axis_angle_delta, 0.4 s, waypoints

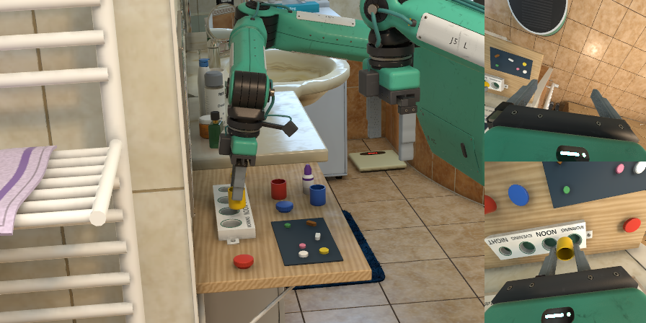R 586 -29 84, 16 -3 -99, 15 99 -1, 34. L 419 342 279, 0 0 -100, 0 100 0, 110. Camera 893 1429 661, -20 -92 -33, -97 23 -5

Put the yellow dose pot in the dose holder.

right position: 1.8 1.8 -1.6; rotation: 0.44 -0.88 0.18 0.5; gripper: 3.0
left position: 0.0 0.0 0.0; rotation: 0.29 -0.95 0.06 0.1
